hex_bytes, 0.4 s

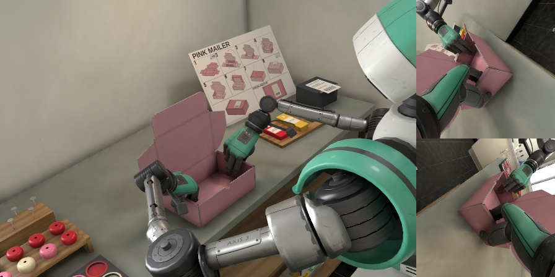R 13 771 1133, -30 93 21, -60 -1 -80, 5, tips 14 37 124, 24 58 125, 6 55 126, -10 43 56, -22 42 51. L -142 772 970, -23 93 28, -76 1 -65, 5, tips 15 -37 123, 24 -57 124, 6 -56 125, -10 -43 55, -22 -42 51. Base. Camera 808, -5 50 86, 100 9 0

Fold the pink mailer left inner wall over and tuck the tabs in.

8238097B68C87FE951EE581372184E81486282680788F8438008008008008008007E87EC7CF7857F2746ED97F58BC8418087C181180877B83B800800800800800800800800800
